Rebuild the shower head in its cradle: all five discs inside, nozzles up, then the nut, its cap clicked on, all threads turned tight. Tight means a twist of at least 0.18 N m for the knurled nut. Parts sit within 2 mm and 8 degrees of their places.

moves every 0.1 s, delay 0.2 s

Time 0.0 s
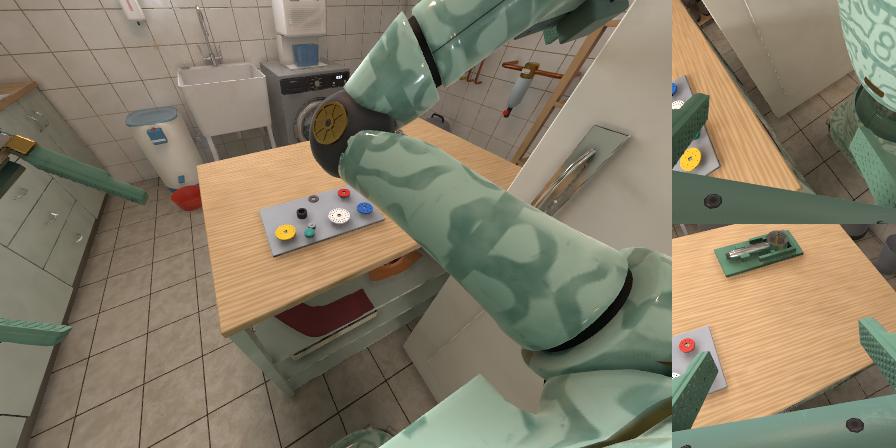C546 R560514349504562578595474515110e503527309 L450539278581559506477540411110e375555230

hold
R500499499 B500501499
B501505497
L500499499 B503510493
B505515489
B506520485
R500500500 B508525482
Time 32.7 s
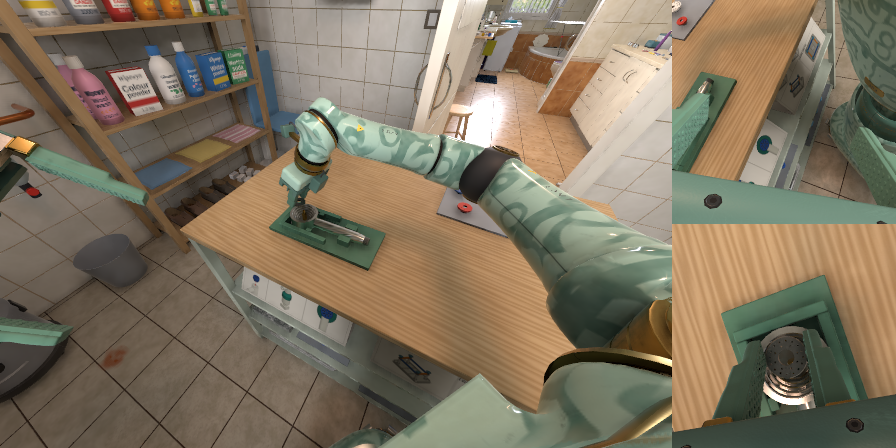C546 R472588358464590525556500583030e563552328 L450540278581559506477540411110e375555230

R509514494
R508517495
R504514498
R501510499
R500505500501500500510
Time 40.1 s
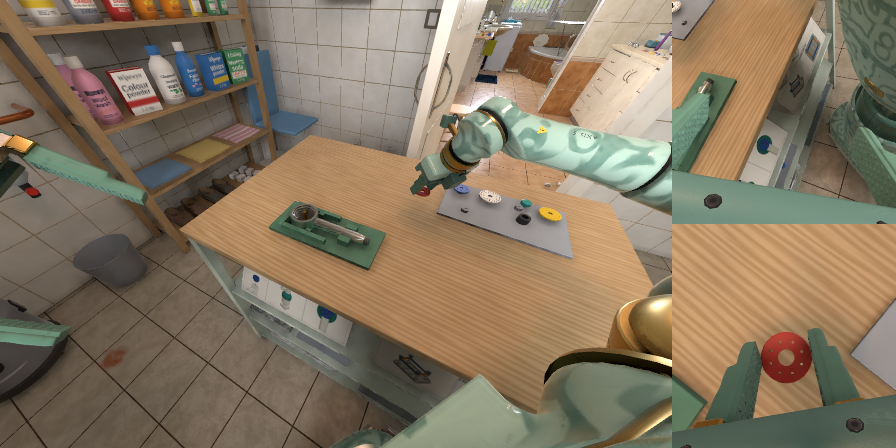C546 R548586365482587545593500537037e618543298 L450539278581559506477540411110e375555230

R445500493500489501500
R446500493500489500500
R446500493500490500500
R445500493500489501500
R445500493500489501500
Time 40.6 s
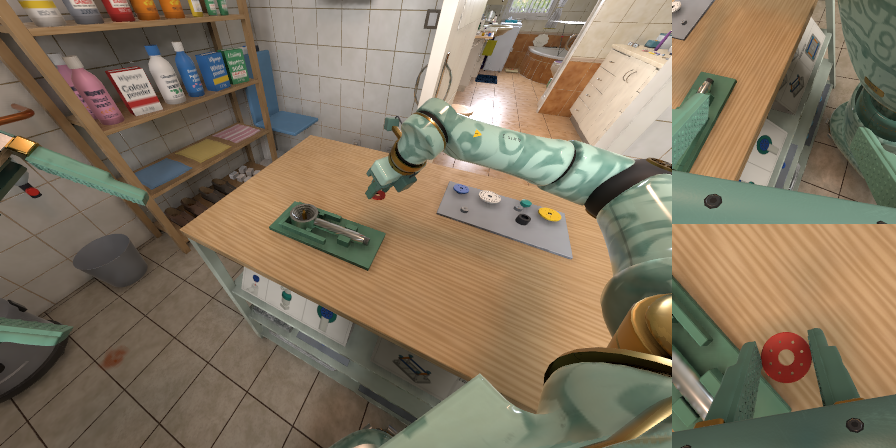C546 R519586362474587541584500555037e602549314 L450540278581559506477540411110e375555230

R446501493500489501500
R446502493500489500500
R450505493500489500500
R455507494501490501500
R467509495501492501500
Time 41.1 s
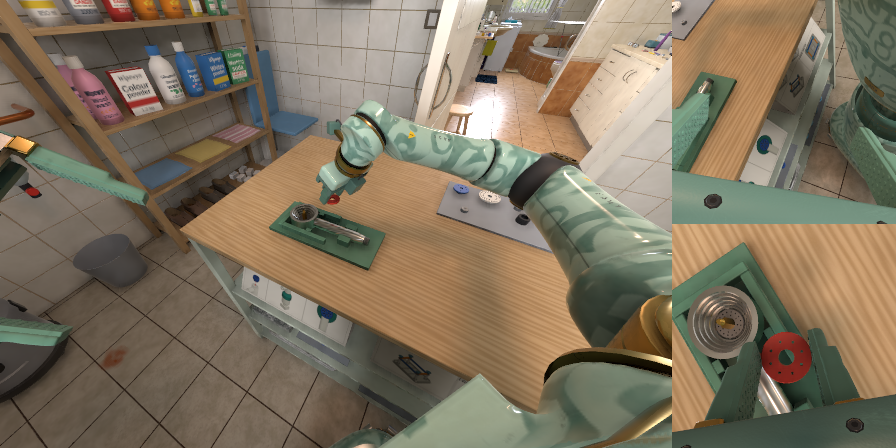C546 R491587358466588534571500570037e580553325 L450540278581559506477540411110e375555230

R479510497500494501500
R491507498
R497502499
R500499499500499500500
hold
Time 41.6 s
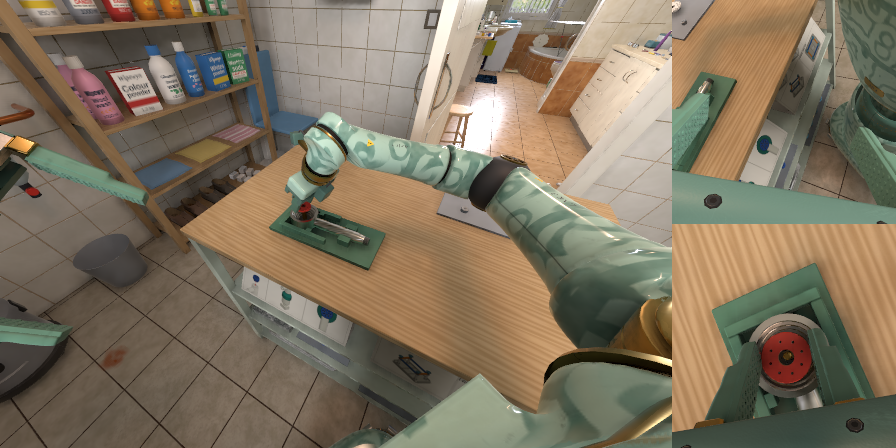C546 R475591356462587530562500579037e567556327 L450540278581559506477540411110e375555230

R501500500
hold
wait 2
R501500499
hold
hold
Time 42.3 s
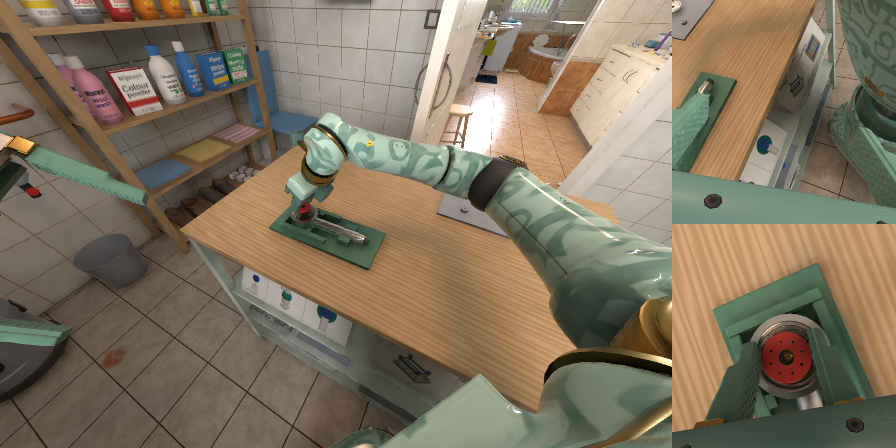C546 R475591356462587530561500579037e567556327 L450540278581559506477540411110e375555230

hold
R500500500
R500502500
R500505500
R500508500
R500507499
